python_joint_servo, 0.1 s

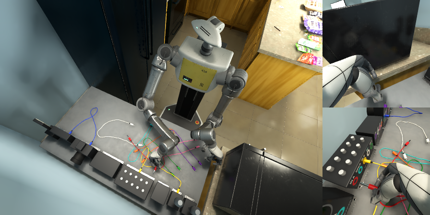R joints 46 11 -58 81 20 -93 169, 696 16 68, 47 45 -76, 2 -87 -50, 0, tips 18 41 122, 19 63 123, 7 49 68, -11 47 60. L joints 12 5 -13 120 -38 -116 92, 519 326 165, 37 0 -93, 1 -100 0, 10, tips 17 -32 122, 18 -70 124, 7 -47 80, -11 -43 71. Torso joints 826. Base. Camera 834 70 1229, -44 -18 -88, -45 89 4
right.servo_j([0.808, 0.193, -1.010, 1.420, 0.341, -1.624, 2.953])
right.gripper.move(0.000)
right.move_thumb(0.018, 0.041, 0.122)
right.move_index(0.019, 0.063, 0.123)
right.move_middle(0.007, 0.049, 0.068)
right.move_ring(-0.011, 0.047, 0.060)
left.servo_j([0.205, 0.084, -0.226, 2.100, -0.670, -2.017, 1.606])
left.gripper.move(0.010)
left.move_thumb(0.017, -0.032, 0.122)
left.move_index(0.018, -0.070, 0.124)
left.move_middle(0.007, -0.047, 0.080)
left.move_ring(-0.011, -0.043, 0.071)
torso.move(0.826)
base.move(0.000, 0.000, 0.000)

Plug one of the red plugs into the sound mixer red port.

right.servo_j([0.823, 0.164, -1.021, 1.299, 0.329, -1.538, 2.950])
right.move_thumb(0.023, 0.079, 0.096)
right.move_index(0.027, 0.028, 0.096)
right.move_middle(0.007, 0.049, 0.067)
left.move_thumb(0.017, -0.033, 0.122)
left.move_index(0.017, -0.070, 0.124)
